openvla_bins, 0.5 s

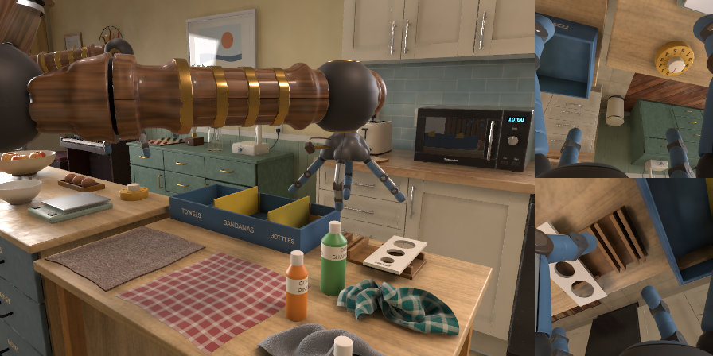R 202 55 1035, 0 98 22, 34 -21 92, 86, tips 0 -56 179, 141 0 162, 0 49 178, -146 0 158. L -412 -122 1277, 10 89 45, -92 26 -30, 195, tips 0 110 179, 110 0 179, 0 -110 179, -110 0 179. Base. Camera 437, 0 -97 -23

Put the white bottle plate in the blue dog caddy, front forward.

159 133 104 128 158 134 115 128 130 128 126 128 130 128 128 128 128 128 128 128 128 128 128 128 128 255 128 128 128 128 128 128 128 128 128 128 128 128 128 128 128
